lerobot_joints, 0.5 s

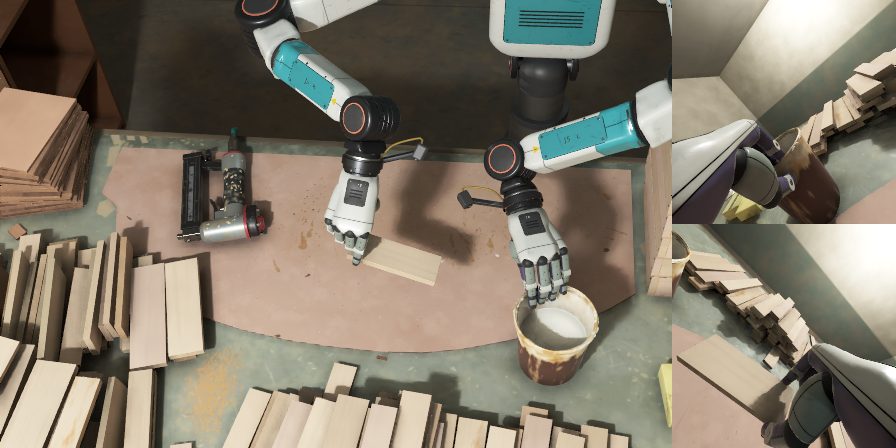R joints 77 64 -75 114 50 -75 55, 550 -289 152, -1 -10 -99, 100 -8 0, 28, tips 14 10 123, 14 74 123, 7 32 70, -8 29 64, -17 31 56. L joints 98 8 -120 100 29 -95 126, 593 -5 112, 46 16 -87, -82 -30 -49, 3, tips 15 -39 121, 21 -61 122, 5 -53 123, -13 -55 120, -28 -67 107. Torso joints 383. Camera 1421 -68 1323, -61 -18 -78, -17 98 -10
{"right_j1.pos": 76.9, "right_j2.pos": 64.2, "right_j3.pos": -75.1, "right_j4.pos": 113.7, "right_j5.pos": 49.6, "right_j6.pos": -74.7, "right_j7.pos": 55.1, "right_grip.pos": 30, "right_thumb_x.pos": 13.9, "right_thumb_y.pos": 10.0, "right_thumb_z.pos": 122.9, "right_index_x.pos": 14.3, "right_index_y.pos": 74.3, "right_index_z.pos": 123.1, "right_middle_x.pos": 7.0, "right_middle_y.pos": 32.1, "right_middle_z.pos": 69.9, "right_ring_x.pos": -7.8, "right_ring_y.pos": 28.9, "right_ring_z.pos": 63.9, "right_little_x.pos": -17.0, "right_little_y.pos": 31.3, "right_little_z.pos": 56.1, "left_j1.pos": 97.7, "left_j2.pos": 8.4, "left_j3.pos": -120.2, "left_j4.pos": 99.6, "left_j5.pos": 29.1, "left_j6.pos": -94.5, "left_j7.pos": 125.7, "left_grip.pos": 3, "left_thumb_x.pos": 14.8, "left_thumb_y.pos": -39.2, "left_thumb_z.pos": 121.5, "left_index_x.pos": 20.7, "left_index_y.pos": -60.9, "left_index_z.pos": 122.4, "left_middle_x.pos": 4.5, "left_middle_y.pos": -53.0, "left_middle_z.pos": 122.6, "left_ring_x.pos": -12.8, "left_ring_y.pos": -55.2, "left_ring_z.pos": 119.7, "left_little_x.pos": -27.7, "left_little_y.pos": -66.6, "left_little_z.pos": 107.4, "t1.pos": 382.9}

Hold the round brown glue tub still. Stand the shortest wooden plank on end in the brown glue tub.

{"right_j1.pos": 79.0, "right_j2.pos": 61.9, "right_j3.pos": -73.9, "right_j4.pos": 114.3, "right_j5.pos": 51.0, "right_j6.pos": -78.7, "right_j7.pos": 55.8, "right_grip.pos": 14, "right_thumb_x.pos": 14.6, "right_thumb_y.pos": 24.4, "right_thumb_z.pos": 120.0, "right_index_x.pos": 16.9, "right_index_y.pos": 54.5, "right_index_z.pos": 120.2, "right_middle_x.pos": 6.9, "right_middle_y.pos": 32.5, "right_middle_z.pos": 70.2, "right_ring_x.pos": -8.2, "right_ring_y.pos": 28.9, "right_ring_z.pos": 62.8, "right_little_x.pos": -16.4, "right_little_y.pos": 31.1, "right_little_z.pos": 57.3, "left_j1.pos": 97.7, "left_j2.pos": 8.3, "left_j3.pos": -120.3, "left_j4.pos": 99.6, "left_j5.pos": 29.0, "left_j6.pos": -94.7, "left_j7.pos": 125.7, "left_grip.pos": 0, "left_thumb_x.pos": 14.2, "left_thumb_y.pos": -49.3, "left_thumb_z.pos": 117.5, "left_index_x.pos": 20.6, "left_index_y.pos": -56.8, "left_index_z.pos": 121.4, "left_middle_x.pos": 4.4, "left_middle_y.pos": -48.9, "left_middle_z.pos": 120.6, "left_ring_x.pos": -12.5, "left_ring_y.pos": -54.3, "left_ring_z.pos": 119.6, "left_little_x.pos": -27.8, "left_little_y.pos": -66.4, "left_little_z.pos": 107.4, "t1.pos": 382.9}
